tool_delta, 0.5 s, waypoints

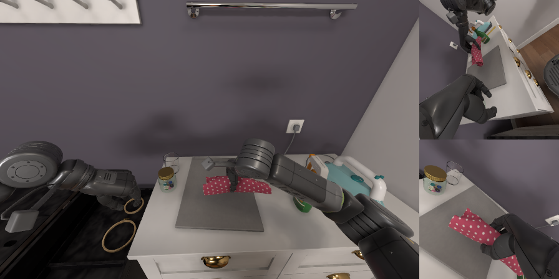R 78 379 347, 0 100 0, -5 0 100, 25, tips 18 32 125, 21 72 126, 4 71 125, -13 68 122, -28 75 109. L -235 360 257, -5 99 16, -95 0 -31, 13, tips 14 -27 124, 15 -66 125, 6 -43 74, -10 -40 66, -22 -39 59. Base. Camera 744, 0 49 87, 100 0 0

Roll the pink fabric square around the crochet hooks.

R499501500500500500499t500501500i500500500m500500501r500499500l501501500 L499499500500500500501t500500500i500500500m500500500r500500499l500500499 B495500500
